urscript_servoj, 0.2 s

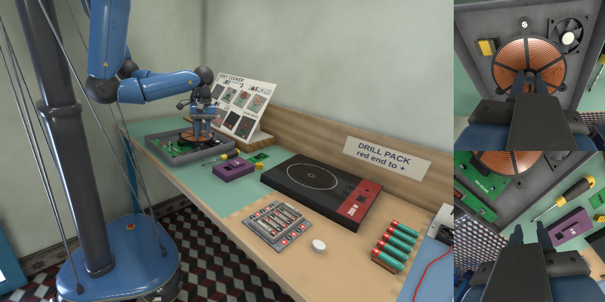R joints 17 -21 125 0 -104 -77, 292 -280 972, 0 0 -100, 86 -50 0, 31. L joints -49 15 77 0 -92 34, 373 -127 921, 0 -1 -100, -26 -97 1, 24. Torso joints 845. Base. Camera -184 -947 1295, 61 66 -43, 75 -65 7
servoj([0.2916, -0.3684, 2.1755, -0.0054, -1.8073, -1.3379]) # right
rq_move(170) # right
servoj([-0.8618, 0.2649, 1.3444, 0.0034, -1.6030, 0.5969]) # left
rq_move(190) # left
set_torso([0.845])
set_base([0.000, 0.000, 0.0000])

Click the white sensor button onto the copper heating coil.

servoj([-0.8613, 0.2653, 1.3385, 0.0036, -1.5968, 0.5966]) # left
rq_move(255) # left
